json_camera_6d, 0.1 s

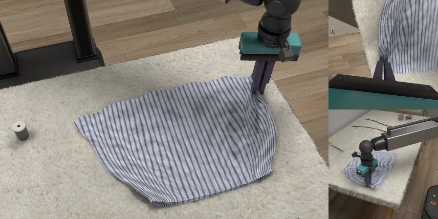R 236 -52 1055, -1 64 77, -100 -2 0, 5. Camera 800, -2 -63 -77
{"arm": {"position": [0.236, -0.052, 1.055], "rotation": [-0.011, 0.772, -0.636, -1.000, -0.016, -0.003], "gripper": 0.005}}

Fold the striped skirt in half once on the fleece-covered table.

{"arm": {"position": [0.229, -0.057, 1.047], "rotation": [-0.019, 0.773, -0.634, -1.000, -0.009, 0.019], "gripper": 0.007}}
